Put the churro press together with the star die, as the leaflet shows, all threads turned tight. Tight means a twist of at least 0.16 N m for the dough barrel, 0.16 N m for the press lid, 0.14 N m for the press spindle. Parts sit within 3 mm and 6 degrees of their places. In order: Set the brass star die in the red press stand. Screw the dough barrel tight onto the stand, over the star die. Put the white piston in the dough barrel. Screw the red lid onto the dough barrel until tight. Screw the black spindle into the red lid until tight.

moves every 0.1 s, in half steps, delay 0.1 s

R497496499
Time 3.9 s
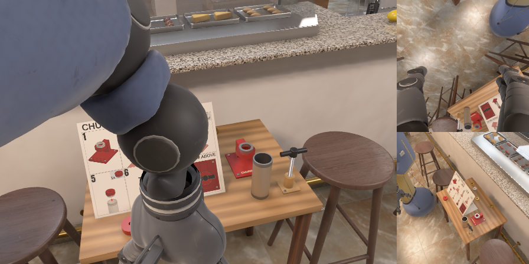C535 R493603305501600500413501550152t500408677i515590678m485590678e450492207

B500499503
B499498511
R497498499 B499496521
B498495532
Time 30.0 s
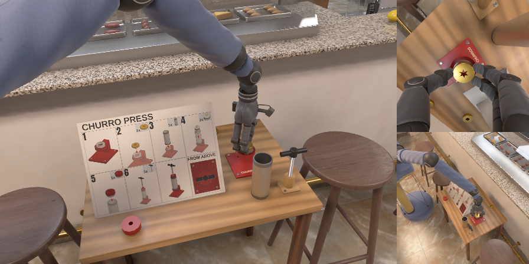C535 R534664466501600500455501411038t500469677i515530678m485529677e468517387

R498500499
hold
R496498499
R493496502
hold
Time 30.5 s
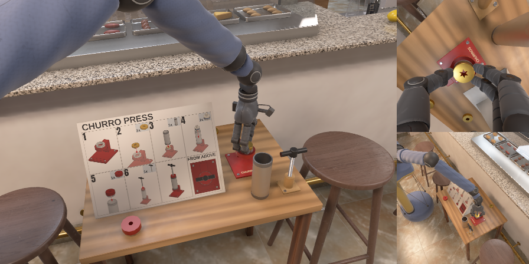C535 R534664467501600500455501411038t500469677i515530678m485529677e468517387

R494496505
R496494502
R498496499
R500498497
hold
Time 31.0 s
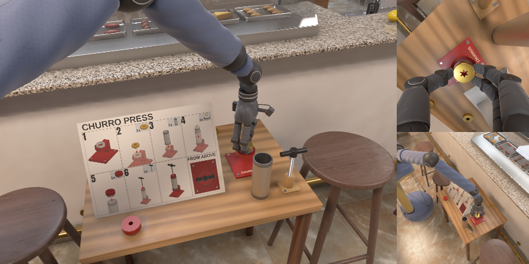C535 R534664467501600500455500411038t500470677i515531678m485529677e468518388

R497500498
R498498499
R499496502
hold
R498498499
R500498497
R500500497
R500502497
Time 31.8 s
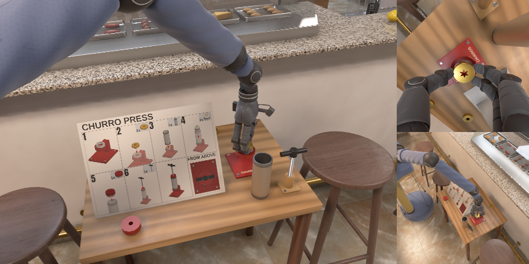C535 R535664467501600500455500411038t500470677i515531678m485529677e468518388

R498500499
R502498501
R500498500
R500498497
R498500496
hold
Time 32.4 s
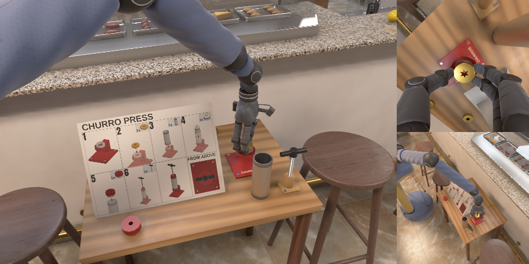C535 R535664467501600500455500411038t500470677i515532678m485530677e468518388

hold
R500498497
R503494500
R503496502
R503496502
R503492500
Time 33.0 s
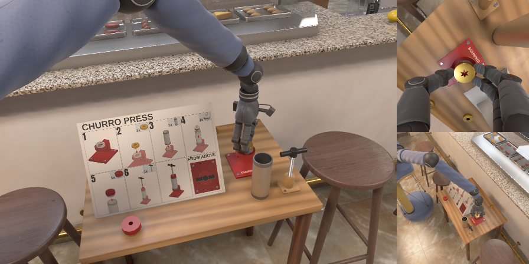C535 R535664467500600500455500411038t500471677i515532678m485530677e468518388

R501494496
R498496496
R500498497
R500500497
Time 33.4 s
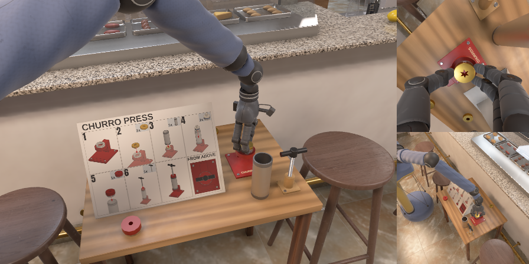C535 R535664467500600500455500411038t500471677i515532678m485530677e469518388

hold
R501500498
R504498498
R504496498
R500498497
R498498496
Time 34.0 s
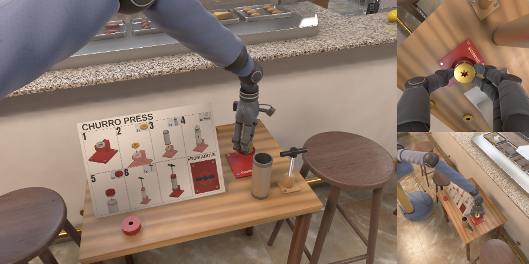C535 R535664467500600500455500411038t500471677i515532678m485530677e469518388

R498500496
hold
R500502497
R502500497
R502498494
R499498494
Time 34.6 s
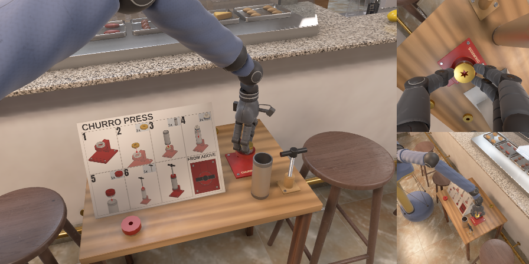C535 R535664467500600500455500411038t500470677i515532678m485530677e469518388

hold
R498500496
hold
R501502496
R501500496
R502498494
hold
R498500496
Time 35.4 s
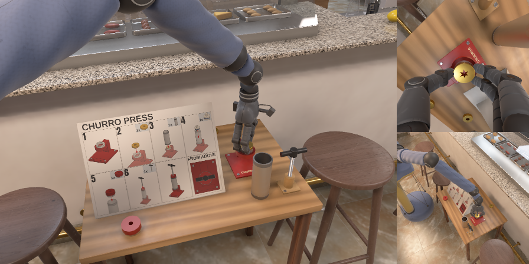C535 R535664466500600500455500411038t500470677i515531678m485530677e469518387

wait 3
R501500496
R500498493
R502496491
R503496492
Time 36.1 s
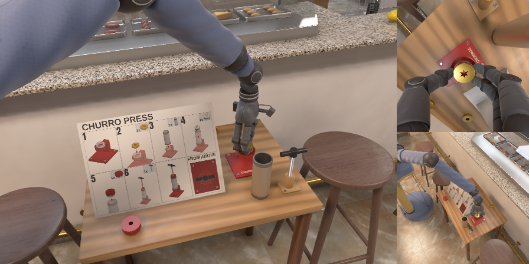C535 R535664466501600500455501411038t500470677i515531678m485529677e469518387

R499494494
R496496495
R495498496
R498500496m500492498
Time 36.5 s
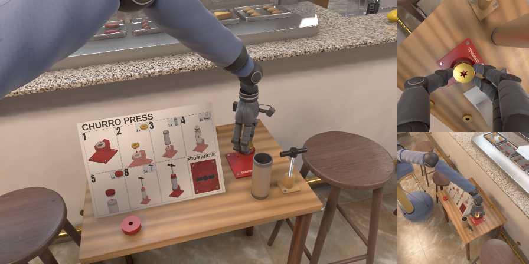C535 R535664466501600501455501411038t500469677i515531678m485529677e469517387

R498500496
R498502496
R499502494
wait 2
R499500494499500502500t500506499i500495499m500496500
R498496496t500499500i500499500m500499500
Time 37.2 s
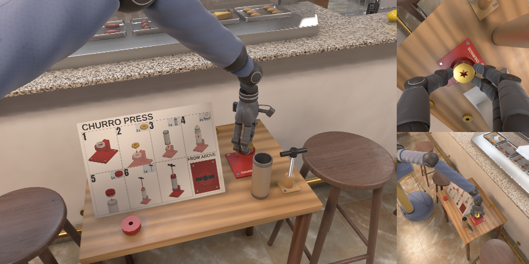C535 R535664466501600501455501411038t500469677i515531678m485529677e469518387

R498488496t500499500i500502500m500501500
R499476494t500498500i500503500m500503500
R500442493t500497500i500504500m500504500
R499410484t500492500i500508500m500508500
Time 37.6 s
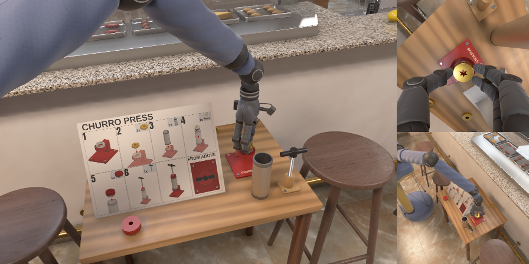C535 R535662466500600500455500411043t500466677i515533678m485531678e469516386

R506392459t500488499i500511500m500512500e481440478
R515398428499494502500i500508500
R522428399499470502500i500505500
R527462379499446502500
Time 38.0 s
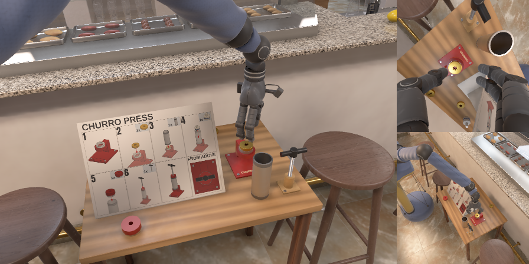C535 R537641455500600500459500409065t500455676i515543678m485542678e465501379

R527488382499440502500
R522502401500446500500
R513524437500458500500
R506534469500472500500
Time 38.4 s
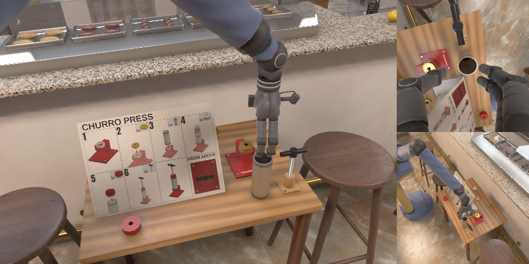C535 R543640432500600500499500400067t500454676i515544678m485544678e462490370

R501528488499486502500
hold
hold
hold
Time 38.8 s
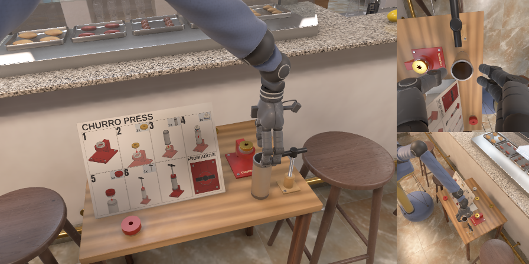C535 R544645430499600500509500400067t500454676i515544678m485544678e463492371

hold
R496514502
R494532505t500501500i500499500
R493544502
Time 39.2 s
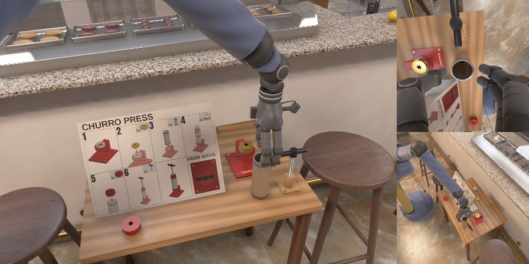C535 R543647431499600500508500400067t500454676i515544678m485544678e464493371

R496546499
R498536496501500498500
R498524496
R498510499
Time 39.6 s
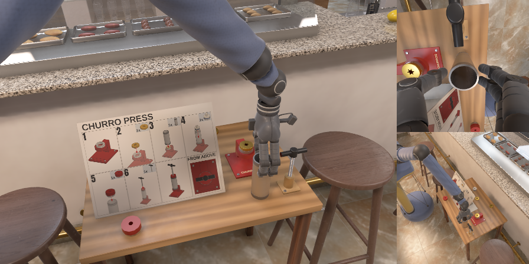C535 R543656431500600500508500400066t500455676i515543678m485544678e467499373

hold
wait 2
Rt500505500i500495500m500495500
hold
Rt500505500i500495500m500495500
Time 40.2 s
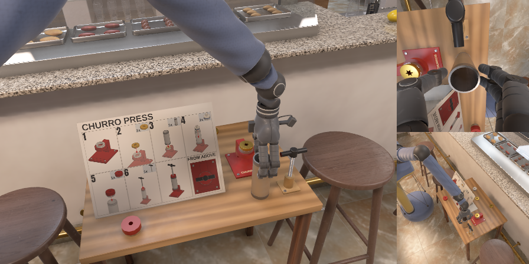C535 R543657431500600500508500400064t500456676i515542678m485543678e467500374

R498496496t500505500i500495500m500495500
Ri500495500m500495500
Rt500504500i500495500m500495500
Rt500499500i500501500m500495500
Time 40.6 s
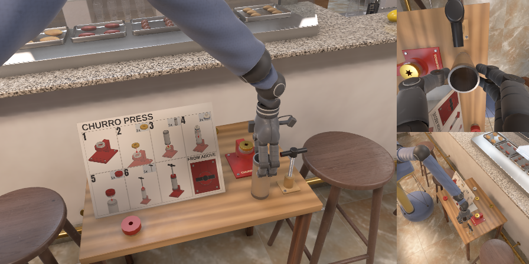C535 R543657431500600500508500400052t500462676i515537678m485537678e467500374

Rt500504499i500497499m500498499
Rt500511497i500491498m500493498
Rt500519495i500485497m500487497
Rt500520495i500484497m500486497
Ri500484496m500485497
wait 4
R500494497
hold
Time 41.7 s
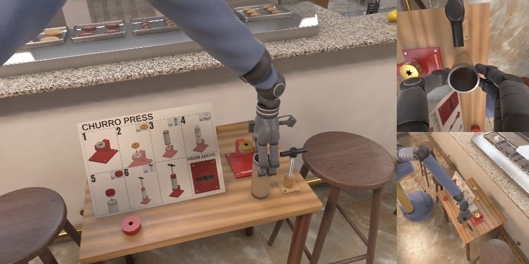C535 R543657431500600500508500400048t500464676i515535678m485534678e467500374

hold
hold
R498474496500488500500
R497450500500472500500
R489420512501448498500
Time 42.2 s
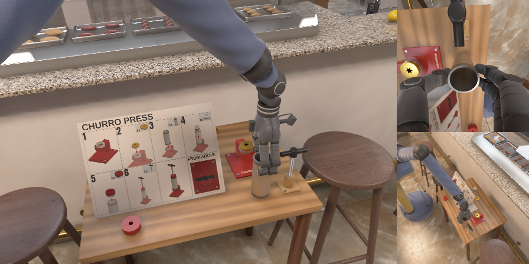C535 R543653431500600500518500402048t500464676i515535678m485534678e465497374

R480400523502426501500
R477390540502412501500
R478396556502408501500
R483412572502406501500
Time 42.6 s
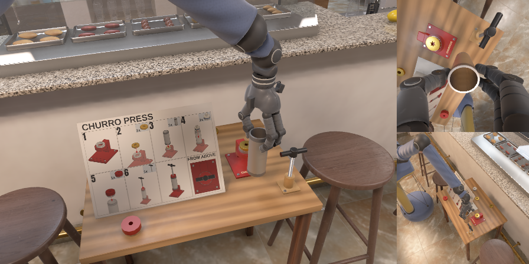C535 R539635438500600500565500424048t500464676i515535678m485534678e454488379

R489430587502408501500
R492454597502410501500
R488480594502416501500
R489508570502430501500
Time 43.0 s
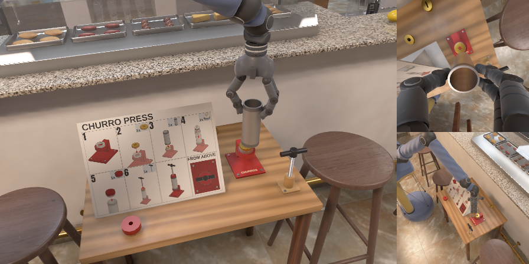C535 R535623460500600499600500490048t500464676i515535678m485534678e443490395

R491528541502448501500
R498534513503472500500
R497528500
R498512496
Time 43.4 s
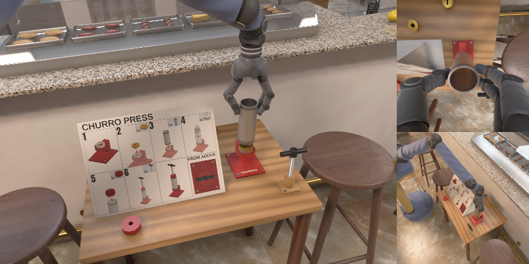C535 R534630466500600499599500516048t500464676i515535678m485534678e443496401

hold
hold
R497494498500500500500
R498494496
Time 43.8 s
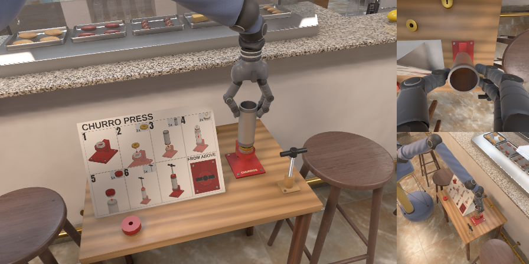C535 R534631466500600500599500515048t500464676i515535678m485534678e443497401

R500494493
R501494488
R501494486
R500496487
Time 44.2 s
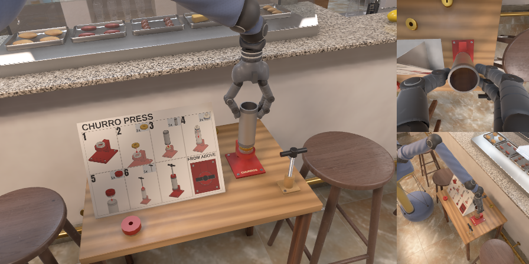C535 R535632465500600500599500515048t500464676i515535678m485534678e443497401

R499500492
R498502496
R498504499
R498504499
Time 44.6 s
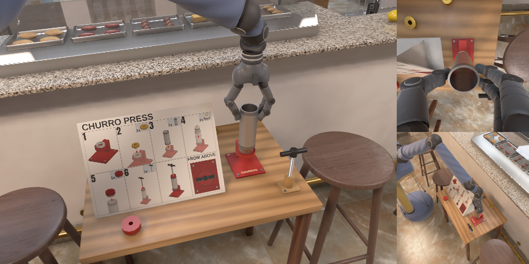C535 R535633464500600500599500515048t500464676i515535678m485534678e443498401

R498504496
R498494496
R500492497
hold
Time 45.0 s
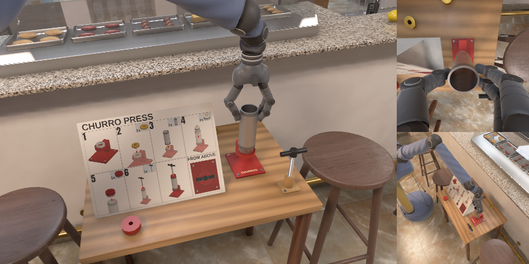C535 R535633464500600500599500515048t500464676i515534678m485534678e444498401

hold
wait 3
R497496498
R497498498
hold
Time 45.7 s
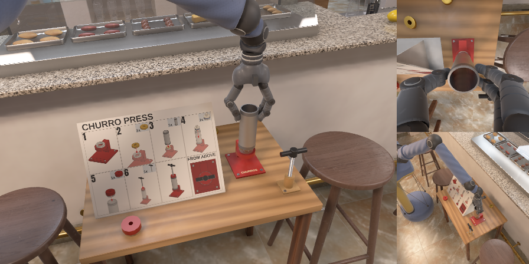C535 R535633464500600500599500515048t500464676i515534678m485534678e444498401

R500498497
hold
R500500497
hold
hold
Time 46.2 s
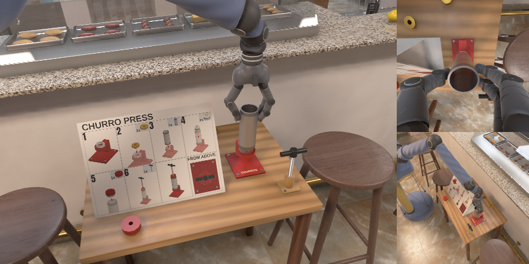C535 R535633464500600500599500515048t500464676i515534678m485534678e444498401

R498494499
R498490499
R498490496
R498490496
hold
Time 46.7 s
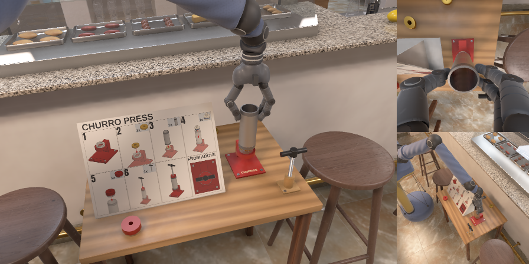C535 R535633464500600500599500515048t500464676i515534678m485534678e444498401

hold
hold
hold
hold
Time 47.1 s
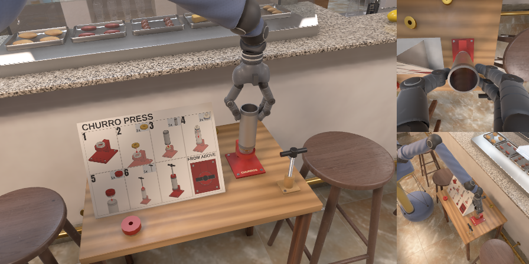C535 R535633464500600500599500515048t500464676i515535678m485534678e443498401

R498496499
R500498500
hold
R498494496
hold
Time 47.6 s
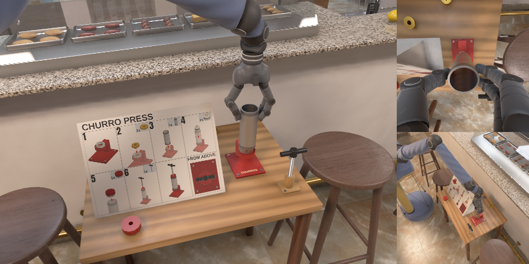C535 R535633465500600500599500515048t500464676i515534678m485534678e444498401

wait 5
R498494499
R498496499
R500500497
hold
hold
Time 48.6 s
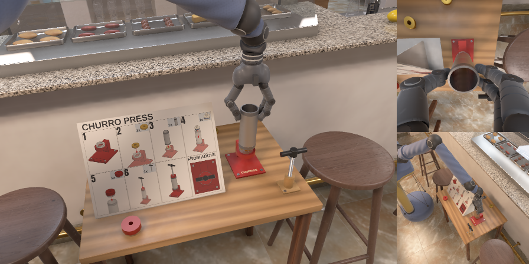C535 R535633464500600500599500515048t500464676i515534678m485534678e444499401

hold
hold
R497494498
R497490498
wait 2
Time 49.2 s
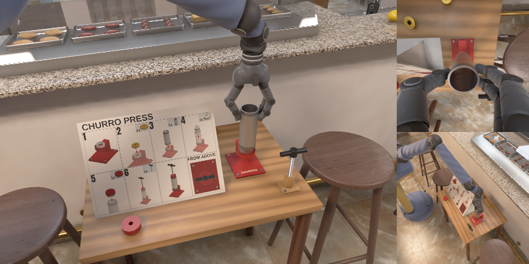C535 R535633465500600500599500515048t500464676i515534678m485534678e444498401

R498490496
hold
R498490496
hold
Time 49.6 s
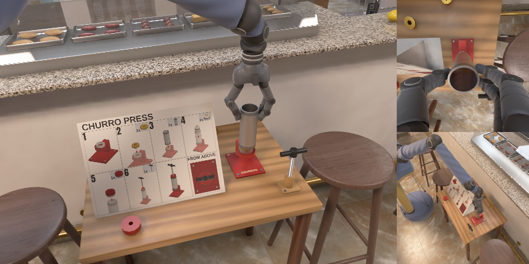C535 R535633464500600500599500515048t500464676i515535678m485534678e444498401

hold
hold
R498494499
R500496500
hold
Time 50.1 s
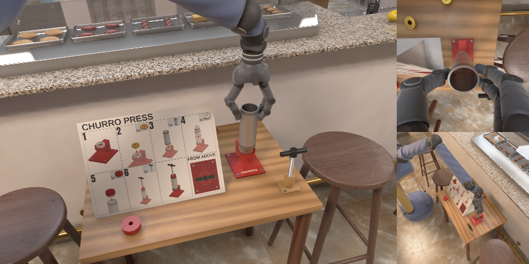C535 R535633465500600500599500515048t500464676i515534678m485534678e444498401

R500498497
R498500496
R498502496
R498492496
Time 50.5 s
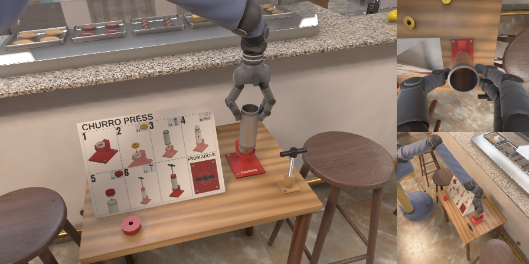C535 R535633465500600500599500515048t500464676i515535678m485534678e444498401

R500492497
R498494499
hold
hold
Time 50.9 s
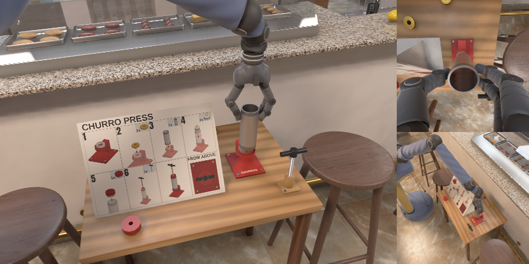C535 R536633465500600500599500515048t500464676i515534678m485534678e444498401

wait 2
R498496499
R498498499
hold
R498498496i500486497m500485496
hold
R500500497
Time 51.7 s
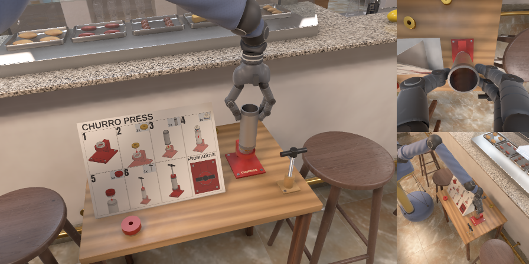C535 R535633465500600500599500515048t500464676i515535678m485534678e444499401

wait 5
R498496496
hold
R498496499
R497492500
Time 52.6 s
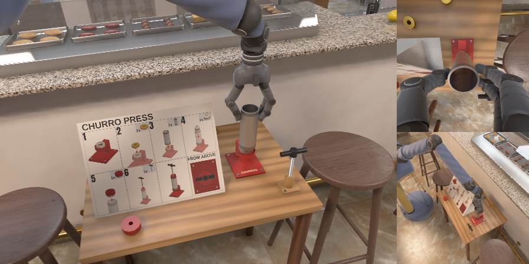C535 R535633465500600500599500515048t500464676i515535678m485534678e444499401

hold
hold
R500490497
R502492497
R501496496
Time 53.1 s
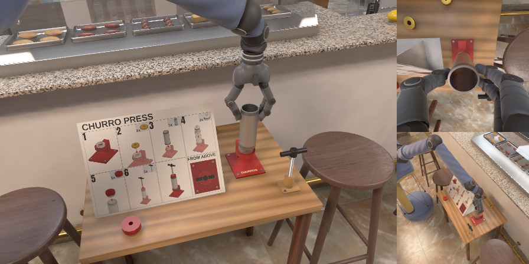C535 R536633465500600500599500515048t500464676i515535678m485534678e444499401

R498498496
R497500498
hold
R497498498
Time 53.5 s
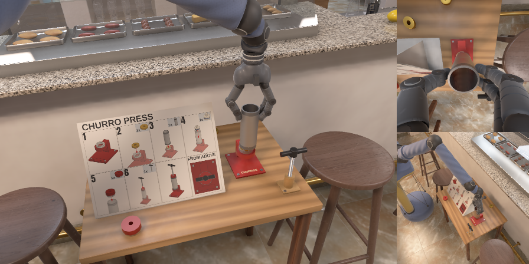C535 R536633465500600500599500515048t500464676i515535678m485534678e444499401

R498498499
R501494496
hold
hold
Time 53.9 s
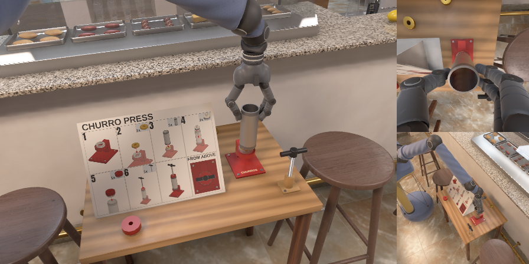C535 R536633465500600500599500515048t500464676i515535678m485534678e444499401

R494492495
hold
R495496496
R498498496
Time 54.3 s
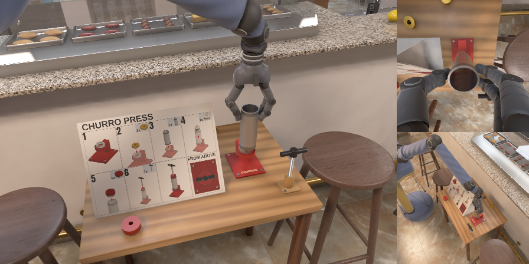C535 R535633464500600500599500515048t500464676i515535678m485534678e444498401

hold
R500500497
R500498500
R498496499
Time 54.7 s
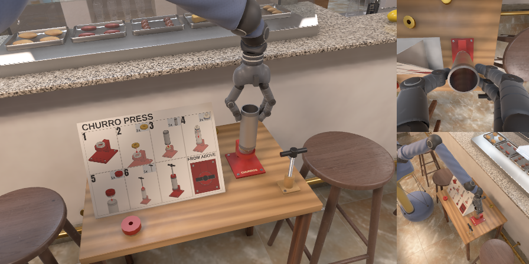C535 R535633464500600500599500515048t500464676i515535678m485534678e444499401

R496496499
hold
R496494499
R496492499
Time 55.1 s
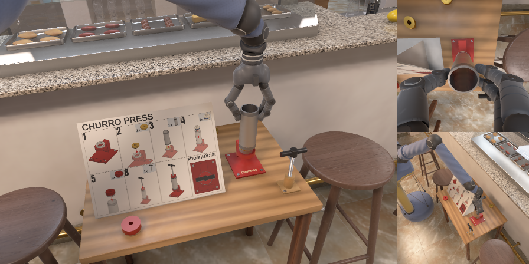C535 R535633464500600500599500515048t500464676i515535678m485534678e444498401

R497494500
R499492502
hold
R500494497
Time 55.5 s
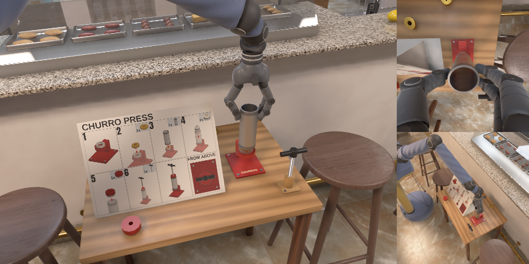C535 R535633465500600500599500515048t500464676i515535678m485534678e444498401

R499496494
R498498496
R498500496
R498500499
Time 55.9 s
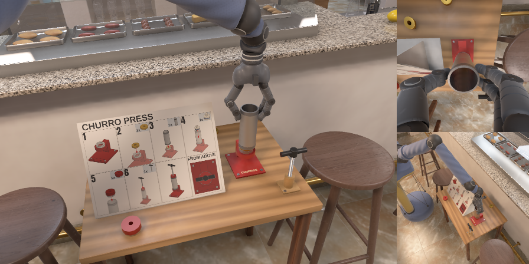C535 R535633465500600500599500515048t500464676i515535678m485534678e444498401

hold
R500498500
R500496500
R501496498
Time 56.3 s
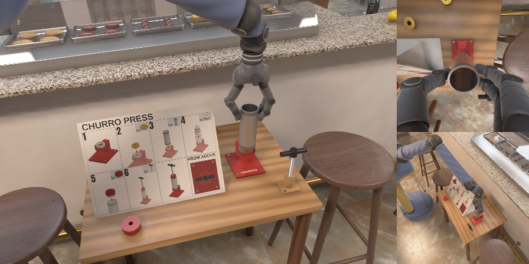C535 R535633465500600500599500515048t500464676i515535678m485534678e444499401

R501494498
R502494497
R501494496
R499492494
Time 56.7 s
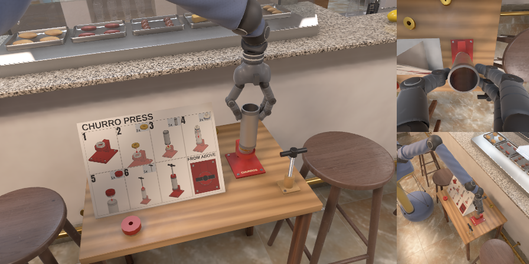C535 R536633465500600500599500515048t500464676i515535678m485534678e444499401

hold
R498494496
R498496496
R497498498
R497500498
